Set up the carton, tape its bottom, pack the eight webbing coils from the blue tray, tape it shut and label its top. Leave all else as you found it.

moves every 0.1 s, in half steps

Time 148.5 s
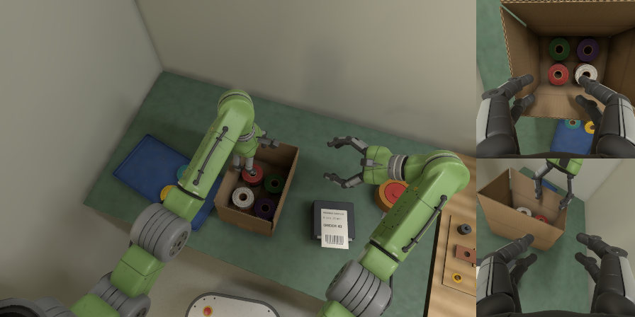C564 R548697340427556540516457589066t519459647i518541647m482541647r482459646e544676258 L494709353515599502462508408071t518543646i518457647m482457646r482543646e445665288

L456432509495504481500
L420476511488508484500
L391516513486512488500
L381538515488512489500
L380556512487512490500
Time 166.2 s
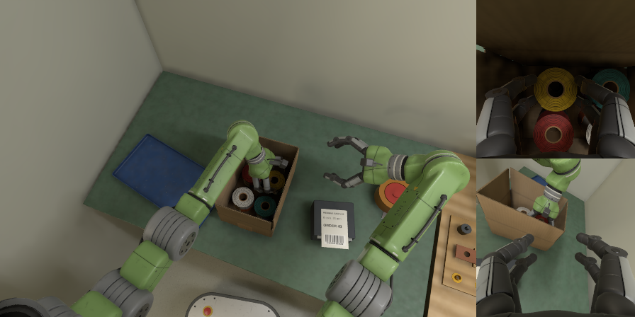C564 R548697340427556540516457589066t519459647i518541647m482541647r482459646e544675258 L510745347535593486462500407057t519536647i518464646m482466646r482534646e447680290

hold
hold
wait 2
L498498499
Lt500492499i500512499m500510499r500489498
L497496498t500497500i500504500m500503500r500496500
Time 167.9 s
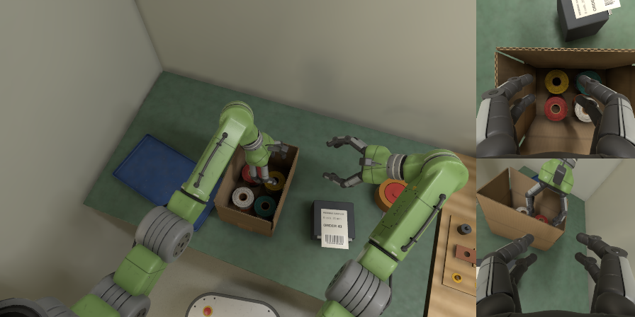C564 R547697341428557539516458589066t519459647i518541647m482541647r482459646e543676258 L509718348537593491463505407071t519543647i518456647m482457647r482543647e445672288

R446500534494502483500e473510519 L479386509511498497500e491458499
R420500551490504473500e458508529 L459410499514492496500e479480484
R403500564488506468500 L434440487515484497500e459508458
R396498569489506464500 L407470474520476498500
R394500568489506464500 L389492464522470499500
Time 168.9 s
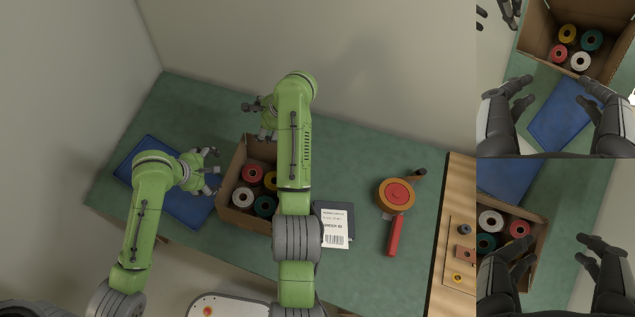C564 R502700373473593527504473596066t519459647i518541647m482541647r482459646e515667284 L466701338534586537501539408071t519543647i518456647m482457647r482543647e419685252

R404502567489506466500 L443504479511484502500
R425500549493504473500 L472504489503492502500
R453498530497504482500 Le508550523
R480500514 Le511548529
Le511548529
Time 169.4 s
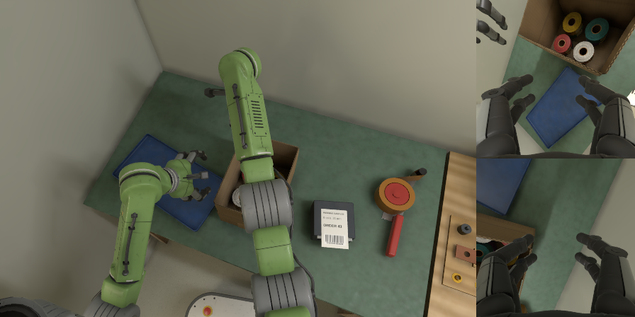C564 R486701385493598521502480598066t519459647i518541647m482541647r482459646e501653296 L458702336531585543508543410071t519543647i518456647m482457647r482543647e416687245

R503498495
R503498495500500500500
hold
hold
B500500499
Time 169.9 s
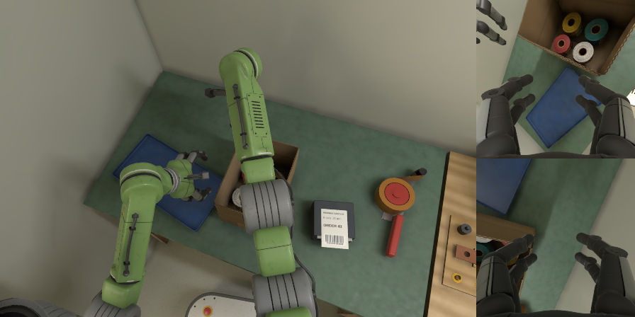C564 R486701385493598521502480598066t519459647i518541647m482541647r482459646e500653296 L458702335531585543507543410071t519543647i518456647m482457647r482543647e416687245

B502499489
B506498471
B511497454
B513496444
B512496444
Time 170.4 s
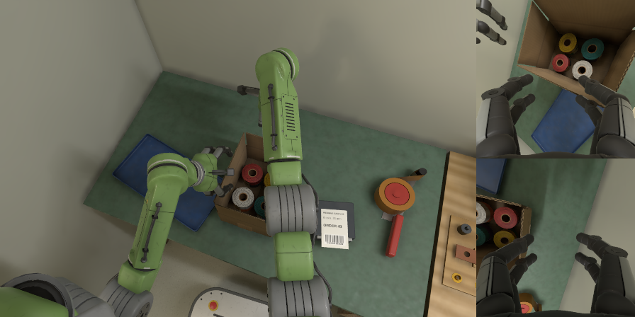C564 R512701384496598521516480597066t519459647i518541647m482541647r482459646e512653295 L478702339537585538495543410071t519543647i518456647m482457647r482543647e423687254

B510496453
B507498470
hold
hold
hold
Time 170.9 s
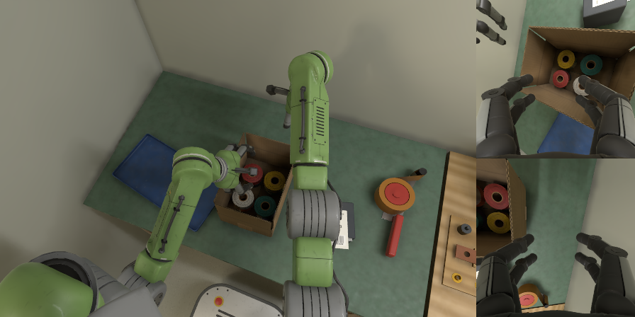C564 R526700381498598522523479595066t519459647i518541647m482541647r482459646e522653291 L488701338539585536488543411071t519543647i518456647m482457647r482543647e428687259

hold
hold
hold
hold
hold
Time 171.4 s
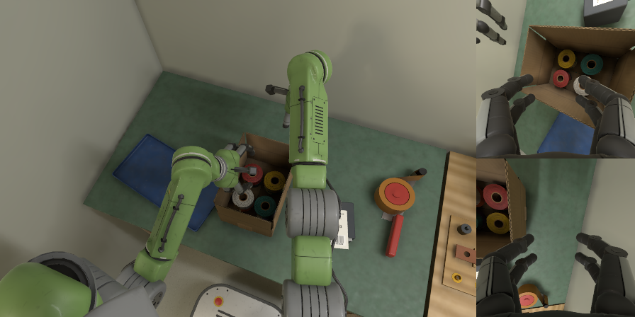C564 R526701382498598521523480595066t519459647i518541647m482541647r482459646e521653292 L488702339539585535488543410071t519543647i518456647m482457647r482543647e429687259

hold
hold
R497502498 L493496492t500502500i500499500m500498500r500502500
R496506500 L488494484t500507500i500493500m500492500r500507500e494504494
R493510500 L482492471t500513500i500487500m500487500r500513500
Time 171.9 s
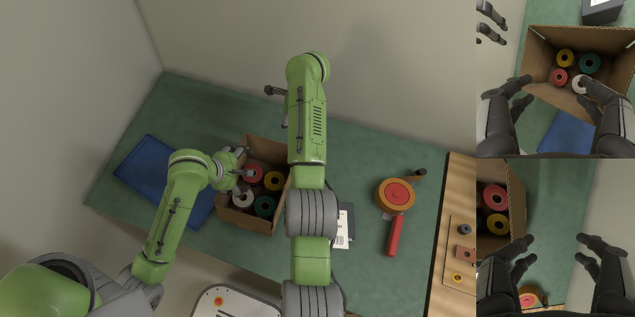C564 R525702382498598521523480595066t519459647i518541647m482541647r482459646e521653292 L486701337539585536488543410078t519547647i518453647m482453647r482547647e428687258

R489512498 L476490461497500501500t500516500i500483500m500483500r500517500
R487512499 L471486454t500517500i500482500m500482500r500518500
R487514499 L471490451t500519500i500482500m500482500r500518500
R488512500 L471498454t500511500
R487514502 L476506461500500500500t500506500
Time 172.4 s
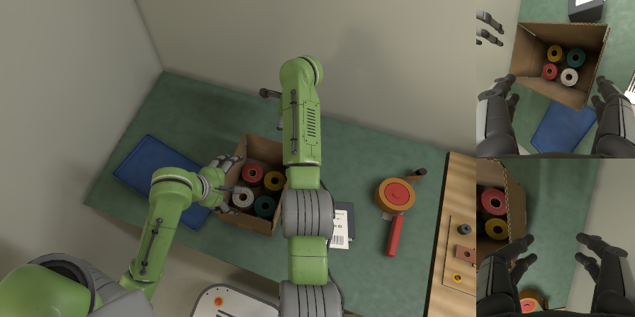C564 R522705382498598521523480595066t519459647i518541647m482541647r482459646e520655292 L479699326539585535489542410126t519572647i518428647m482428647r482572647e422688249

R487516502 L482518471502500501500
R488520500 L488528481
R489530496 L494542494
R486538488 L501548505
R485532473496498500500 L512536519504500509500
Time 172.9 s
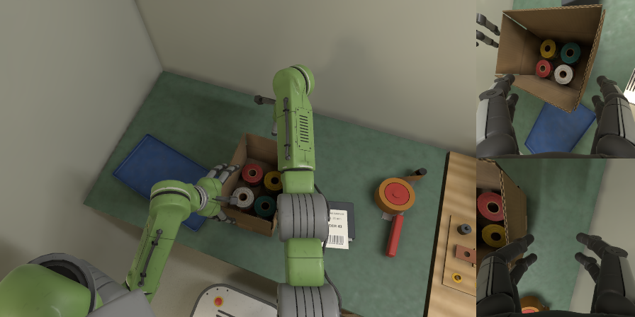C564 R519712382498598521523480595066t519459647i518541647m482541647r482459646e518659292 L477708324539585536488543410126t519573647i518427647m482427647r482573647e419692243

R484516463492498502500 L522514531506500517500
R482508455486500504500 L530500540504500525500
R481508450484500504500 L532498544503500532500
R481514450486500504500 L531506546498502531500
R482522451489500503500r500495500 L530516545491502527500
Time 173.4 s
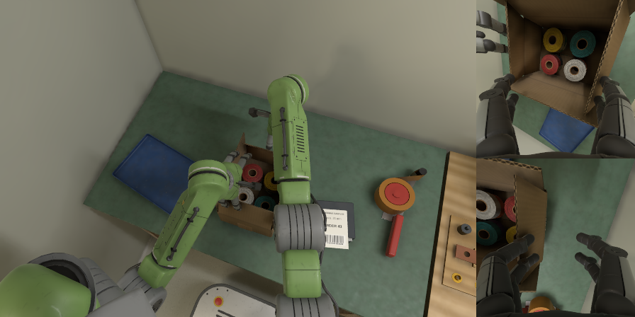C564 R514716371495599511522490597065t519460647i518541647m482541647r482463646e516662287 L483711334519591536478540411126t519577646i518427647m482427647r482576646e429689258

R484532459r500494500 L524530539485500522500t500495501
R488538468r500494500 L519544532479500516500r500496502
R491542476r500497501 L513552526472500512500t500493502r500495502
R496540484t500495501 L508556518469500510500t500494502r500496501
R502522492500502500500 L505556512469498510500
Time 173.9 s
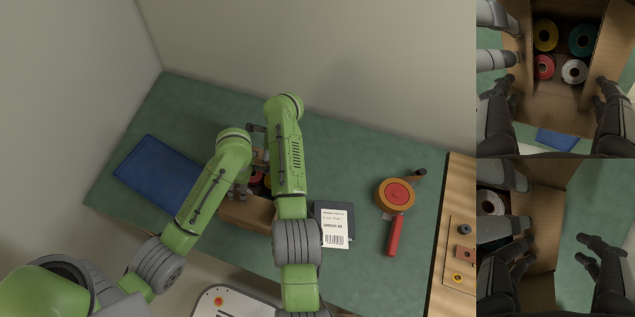C564 R511725364495600508522493597065t518459647i518541647m482541647r482458647e515669282 L487721342504599515472515405126t518572647i518427647m482427647r482572647e440683274

R509492496502504501500t500499500r500499500 L502550508470498508500t500497501
R524446495503508506500 L501538503481500505500
R539408488506512510500 L499530497r500501500
R558394471511518518500t500501500r500501500 L498530492500500500500t500500501
R572408451513518526500 L498528492t500501500r500501500
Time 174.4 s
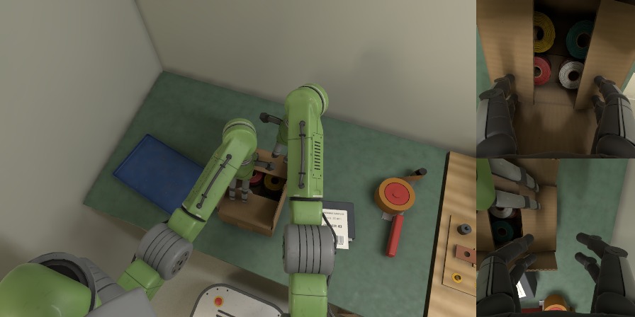C564 R520708360486598515533490594066t519459647i518541647m482541647r482458647e520665277 L488730343500600501472501404126t518569648i518427647m482427647r482572647e444681281

R590436436514510536500 L499526495t500503499
R599464428511502541500 L499522495t500503499r500501499
R587484437507498536500 L500518496t500504499
R561490454506498526500 L499516495
R530496476 L498514496t500503499i500500499
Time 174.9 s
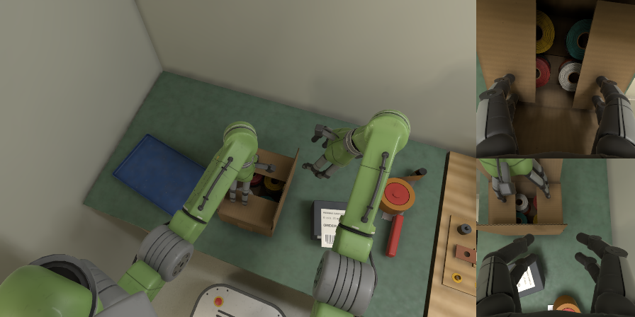C564 R539700345459588524538492592066t519459647i518541647m482541647r482459647e535665262 L488732343500600501472501404126t518572647i518427647m482427647r482572646e444682280

Lr500501500
Li500499499
R498498499500500500500 Lr500501500
hold
R499502497 Li500499500
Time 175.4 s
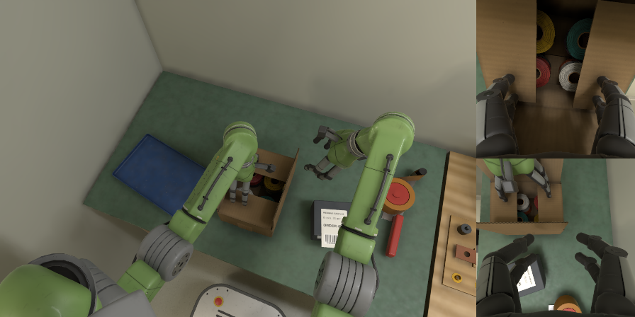C564 R539700345459588524538493592066t519459647i518541647m482541647r482459647e536665261 L488732343500600501472501404126t518573647i518427646m482427647r482573646e444682280

R497514494500500504500
R491530488500502512500
R486554480501504522500 L500512493m500499499
R482570476503506527500
R475566479502504524500 L500514493498500499500
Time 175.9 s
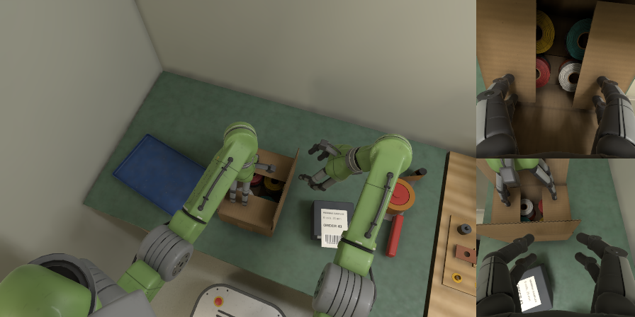C564 R536712341447580526541498591066t519459647i518541647m482541647r482459647e536672257 L488732343500600501472501404126t518573647i518427646m482427646r482573646e444682280

R470550488503504518500 L500514493i500499501
R463526500501502510500 L500514493498500496500t501501500
R456508509 L499516495499500495500i500500501m500500501
R453502517 L499516495497500494500
R453508517 L499516495t500499500m500501501r500500501
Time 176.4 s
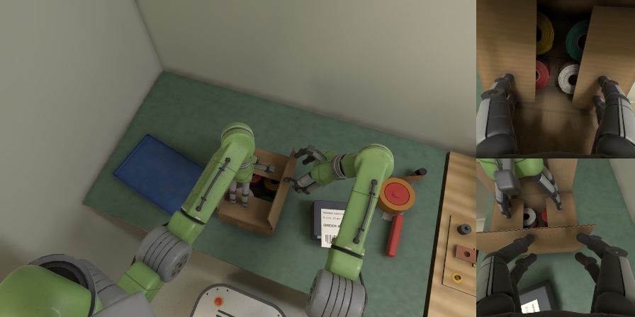C564 R526717343442577527542500591065t518459647i518541647m482541647r482459647e533677255 L488733343503600500473500404126t519574646i518426647m482426646r482573646e443683280

R455514518499500495500 L499516495497500494500i500501500
R455520518495500488500 L499516495
R456528516491502479500 L499516495497500494500m500502501
R457534515487502474500 L498516496497500494500m500503501r500499500
R463540513491502476500t500499500 L498516496
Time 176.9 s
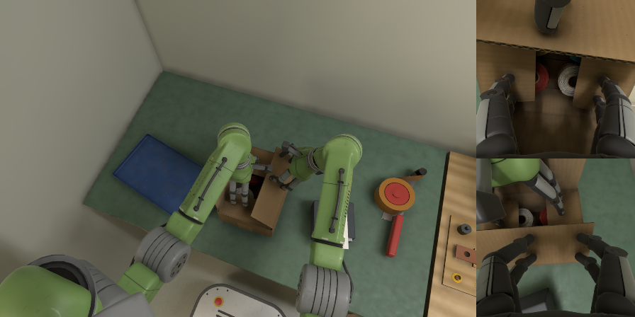C564 R516723346452585522542500591065t518460647i518541647m482541647r482459647e527677258 L488734343507600498473500404126t519573646i518427647m482425646r482574647e442684280

R471542511494502483500 L498514496498500496500m500504501r500498500
R483534506t500499500
R489528503 L499512495499500497500m500505502r500497501
R493520500 Lm500506502
Rr500502501 Lr500496501
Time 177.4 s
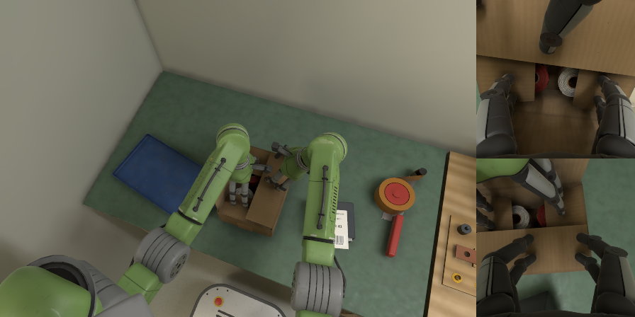C564 R513728348459589520542500591066t518459647i518541647m482541646r482458646e524678260 L488735343508600498473501404126t519573646i518427647m482425645r482575646e442684280

Lm500507502
Lm500507503r500496502
L498508496t500497500i500502499m500508502r500494501
L500488493505502499500t500491500i500507499m500511501r500489501
Rr500502502 L503462488513506498500t500488500i500511500m500514501r500486501
R497514498500500500500m500500501r500503502 L505424482524508498500t500490500i500512500m500512500r500486501
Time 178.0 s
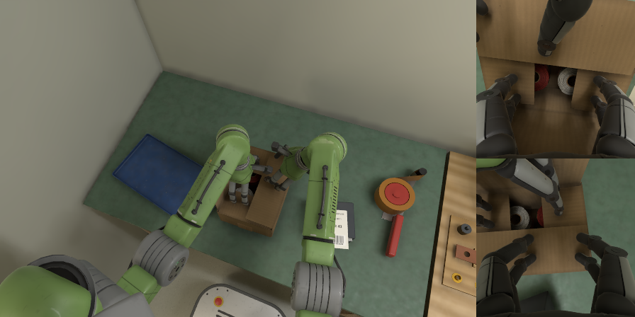C564 R513728348459589520542500591066t518459647i518541647m482541646r482458646e524678260 L488732342508600501471503404119t519567647i518432647m482432647r482570646e441684278

R497514498 L507396479533512498500t500493500i500512500m500512500r500487501
L506390473534518501500t500495500i500511500m500511500r500488500
L500406472532526505500t500495500i500511500m500512500r500488500
Rr500503501 L493436473527540509500t500495500i500512500m500512500r500489500
L485464470523552516500t500493500i500511500m500510500r500489500
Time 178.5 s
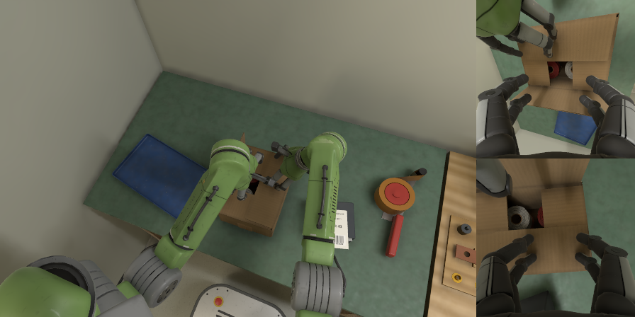C564 R513728348459589519542500591066t518459647i518541647m482541647r482459647e524678261 L489707336510595529451530418088t519555647i518451647m482452647r482548647e438684268

R498518499 L480476470521556519500t500492500i500505500m500505500r500495500
R497518498 L478478469521558519500t500491500i500504500m500504500r500496500
L477482471521558519500t500491500m500502500r500498500
Rr500504501 L475484472520558521500t500497500i500512499m500511499r500488499
R497520498 L468490472519558523500t500502500i500501500m500501500r500499500
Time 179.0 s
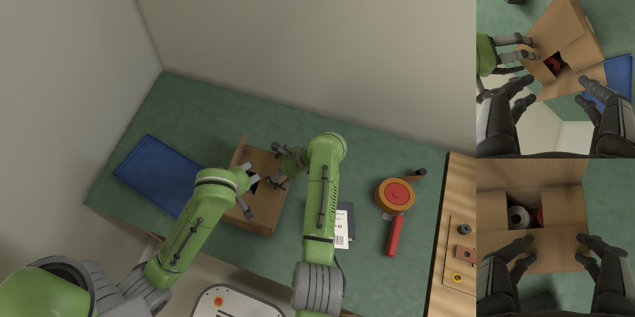C564 R513728348459589519542500591066t518459647i518541647m482541647r482458647e524678261 L484701328513590542413531462067t519543647i518460647m482460647r482540647e431690259

L459498472517556523500t500498500r500501500
L450506474516556525500
L449508476516556525500i500498500
Rm500499500 L448508477515556527500
Rr500504501 L451512477515554527500
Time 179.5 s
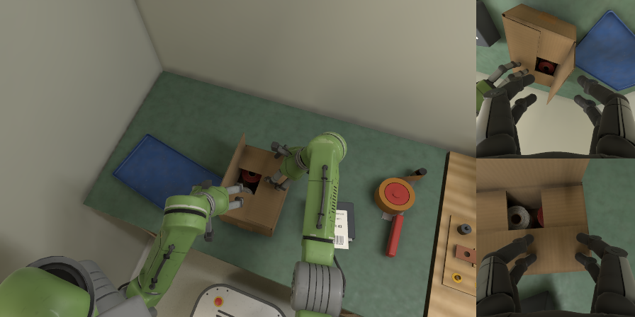C564 R513728348459589519542500591066t518459647i518541647m482541647r482459647e524678261 L472701321518586548402512515066t519541647i518459647m482460647r482541647e421698249

L465526480511544520500
L483544486506530513500
L501562491503514506500
L514568492501504503500
L529554489
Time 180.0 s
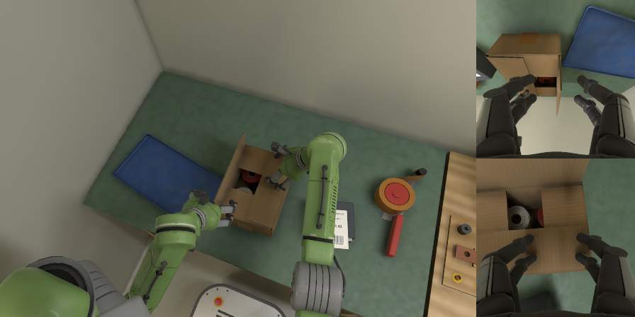C564 R513728348459589519542500591066t518459647i518541647m482542646r482459646e524678261 L469713317520585549408500538066t519541647i518459647m482460647r482541647e413705241

L538532485
L547520483
Rm500498500 L549518482
L548524481
L544536484r500494500
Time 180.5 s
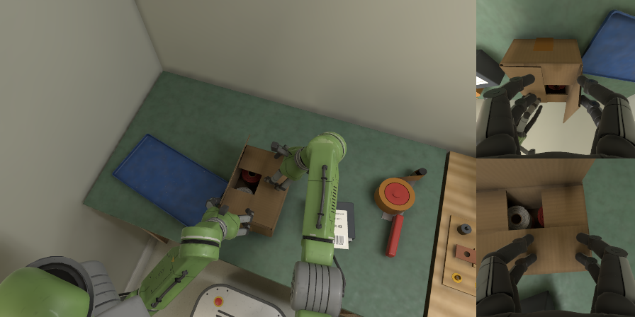C564 R513728348459589519542500591066t518459647i518541647m482542646r482459646e524678261 L480720312519584550407499537066t519541647i518459647m482460647r482549646e413707245

R497518501 L537548487r500489501
L529556489r500486501
R498516499 L517558494r500485501
R498514499m500497501 L508554498r500486500
L502542501r500488500
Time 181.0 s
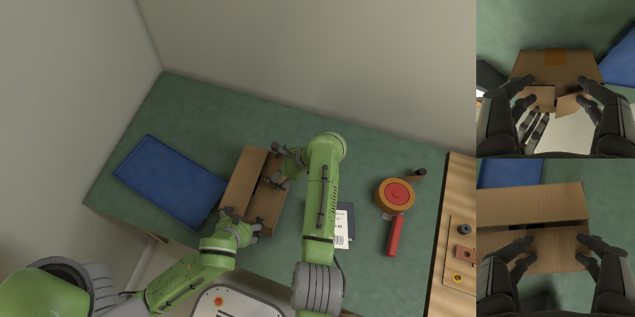C564 R513728348459589519542500591066t518459647i518541647m482542646r482459647e524678261 L486731310519584550407499537066t519541647i518459647m482460647r482543646e412709246

L501528503r500489500
L499518502
Rm500497500 Lr500491500
Lm500499501
hold
Rt500503500i500497500m500496500r500505500 Lm500498501
